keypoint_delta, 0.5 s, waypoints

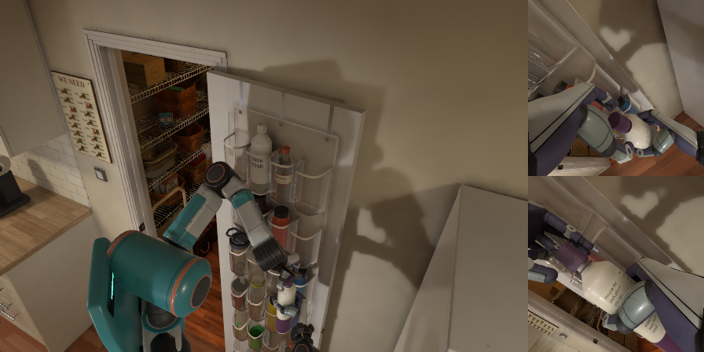R 80 992 775, -74 -2 68, 68 0 74, 45, tips 15 16 121, 21 87 123, 4 66 123, -13 71 119, -29 91 104. L 97 892 756, 0 100 0, -51 0 -86, 70, tips 15 -5 122, 24 -90 123, 7 -90 123, -8 -31 78, -18 -32 70. Camera 2395, 1 55 83, 100 -2 0

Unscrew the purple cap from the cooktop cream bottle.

R502497504502499497476499478t500528494i499478500m501488495r500495499l500499500 L498493499489499504512499498t500500500i500500499m500500500r500500500l500500501
